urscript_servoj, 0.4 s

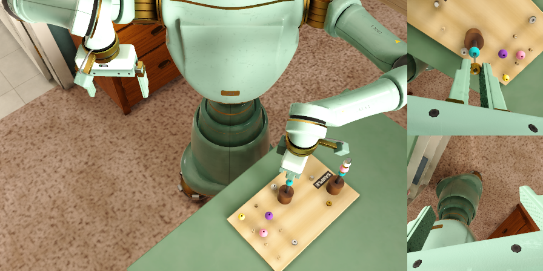R joints 141 50 -98 105 -107 135 -172, 407 -245 350, 0 0 -100, 0 -100 0, 110. L joints 105 36 -88 100 133 -115 -10, 499 156 165, 2 -1 -100, 92 -38 2, 14. Torso joints 297. Camera 945 10 1020, -53 -7 -84, -6 100 -5
servoj([2.4696, 0.8750, -1.7151, 1.8387, -1.8674, 2.3541, -3.0062]) # right
rq_move(0) # right
servoj([1.8365, 0.6343, -1.5355, 1.7498, 2.3224, -2.0068, -0.1778]) # left
rq_move(223) # left
set_torso([0.297])

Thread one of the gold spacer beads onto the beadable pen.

servoj([2.4701, 0.8757, -1.7150, 1.8396, -1.8673, 2.3544, -3.0061]) # right
servoj([1.7581, 0.6394, -1.5367, 1.7668, 2.2245, -1.9541, -0.1978]) # left
rq_move(254) # left
